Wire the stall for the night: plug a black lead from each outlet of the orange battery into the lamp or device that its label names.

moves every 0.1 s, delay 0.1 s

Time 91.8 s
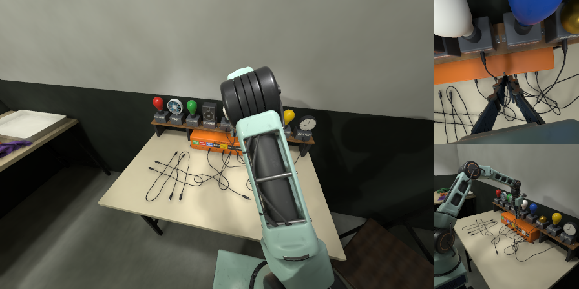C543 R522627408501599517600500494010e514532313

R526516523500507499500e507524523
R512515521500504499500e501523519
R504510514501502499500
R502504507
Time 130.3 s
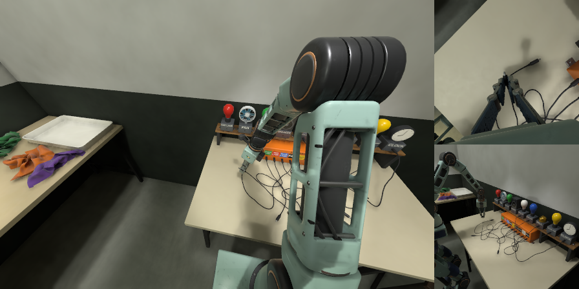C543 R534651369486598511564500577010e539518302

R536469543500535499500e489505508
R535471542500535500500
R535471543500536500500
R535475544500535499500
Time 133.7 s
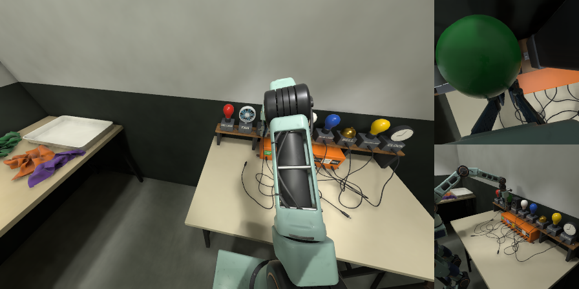C543 R566633418502599517598501482010e539543327

R499499497500500500500
R499499497500500500515
hold
hold
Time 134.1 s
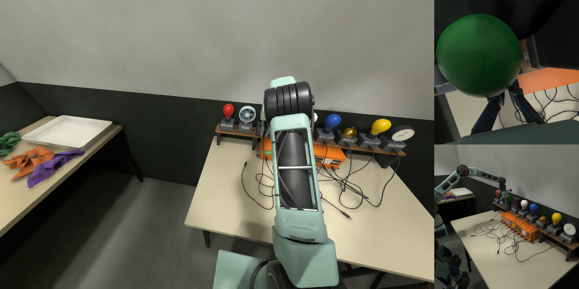C544 R566634417503599517598500482011e538541324

R500500500
R500500500
R500493498
R498486495500501500500
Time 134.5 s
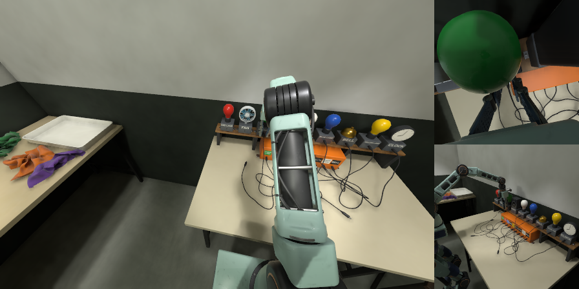C544 R566633417503599517598500482025e538541324

R488482485500502500500
R477483474500504500500e479473477
R467490465500505500500e473470471
R463502461500505500500
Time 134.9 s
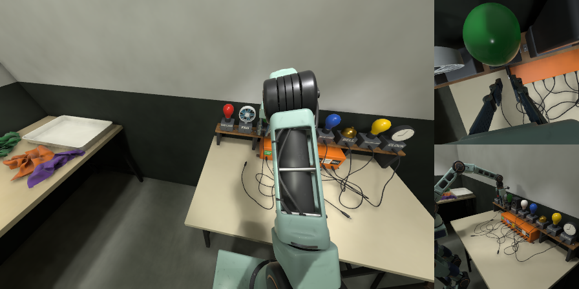C544 R561626410503598517598501479025e533533318

R467521465499506499500
R472537471499506499500
R478547479499506500500
R484547484499505500500
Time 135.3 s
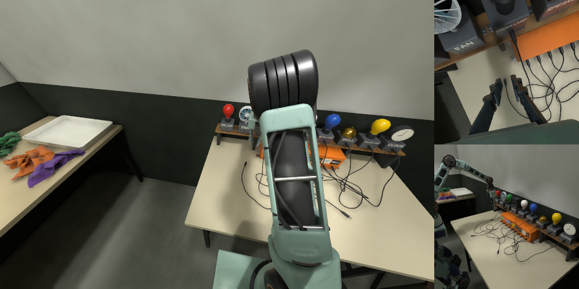C543 R547635395505598517596500471025e523525308

R489543488500504500500
R492534492500503500500
R496523496
R499515499500501500500
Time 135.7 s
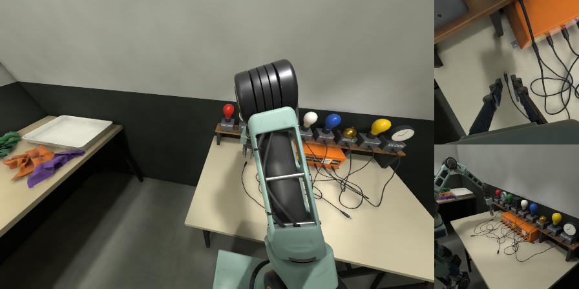C543 R541653389507598516593500464025e519529312

R501507500
hold
hold
hold
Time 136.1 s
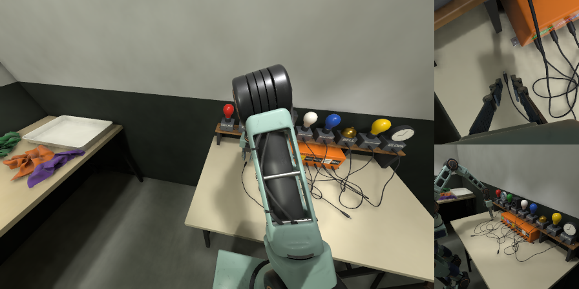C543 R541657389507598516593500463025e519531313

R499504500
R499509500500501500500
R498516501
R498520501500501501500
R499520500500501501500
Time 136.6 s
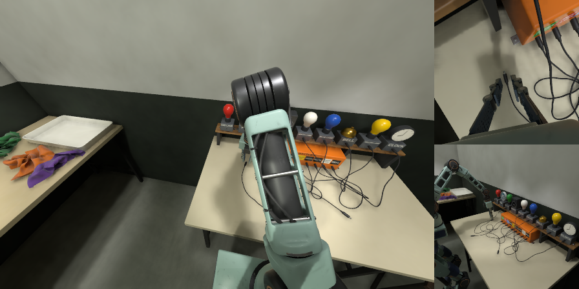C543 R541661389507598516593500463025e519533315

R500516500
R500510500
R500507500500500500474
hold
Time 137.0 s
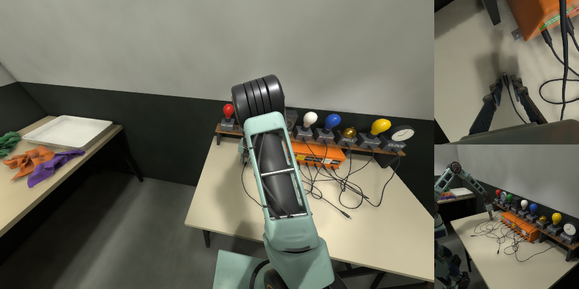C544 R540668389506599516592500462025e519536319

R500503500
hold
hold
hold
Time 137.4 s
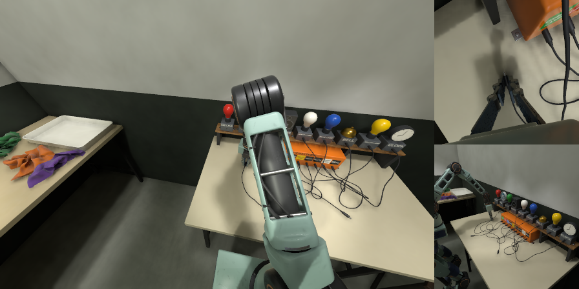C543 R540668389506599516592500462011e519537319

hold
hold
R500493500
R499482501500499500500
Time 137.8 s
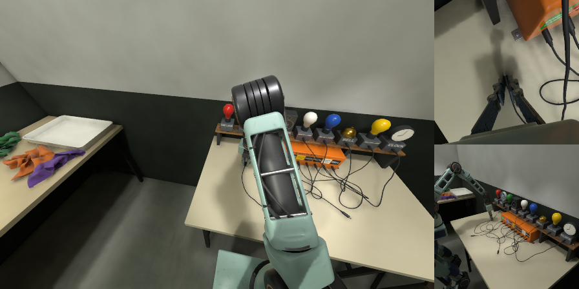C543 R540668389506598516592500462010e519537319

R498464504500497500500e496485485
R497451508500495500500
R495444516500494500500
R493444524499492500500
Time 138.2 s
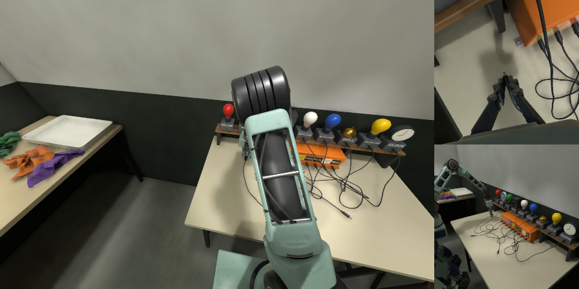C543 R540657390506598517594501465010e519530313

R491450533499491500500
R490459541500492500500
R495481542500494500500
R499501539501496500500
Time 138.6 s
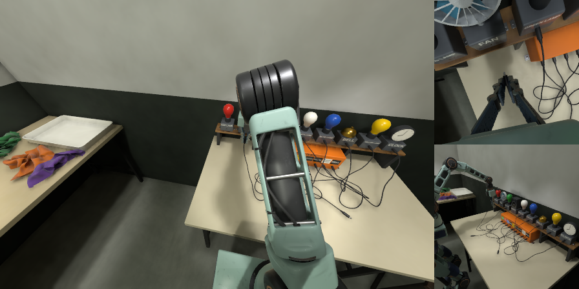C543 R536631405504599516597500477010e520530313

R502510528501498500500
R502508516501499500500
R501505507
hold
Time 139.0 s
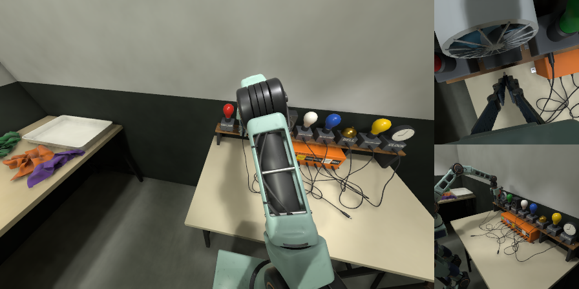C544 R536633417503599516598500482010e522539322

hold
hold
hold
R502500502
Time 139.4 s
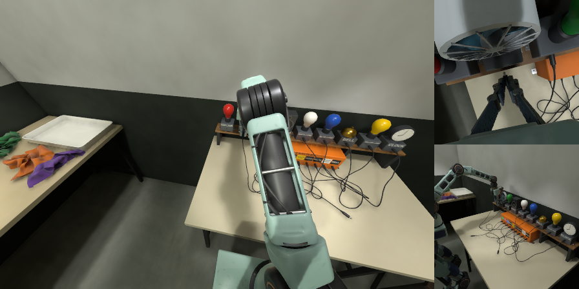C543 R536633417503598517598500482010e523540322

R505499504
R506499504
R505499504
R503500505
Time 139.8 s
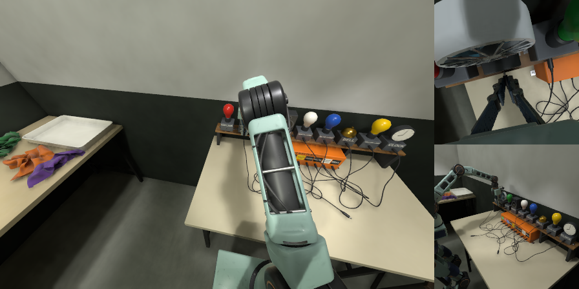C544 R537633419503598517598500482010e524541323

R502500507501500500500
R501499507
R502499507502500499500
R502498508
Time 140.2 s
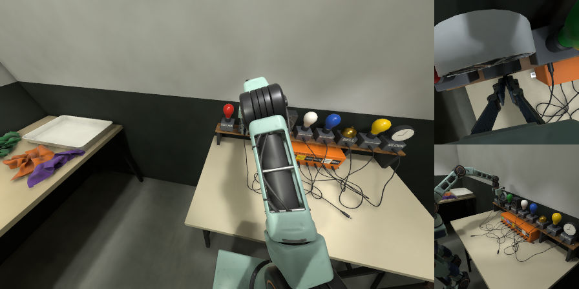C543 R538633421503598517598500482010e525543325

R502498510503500500500
R503498512503500500500
R502497511
R503497514504500499500
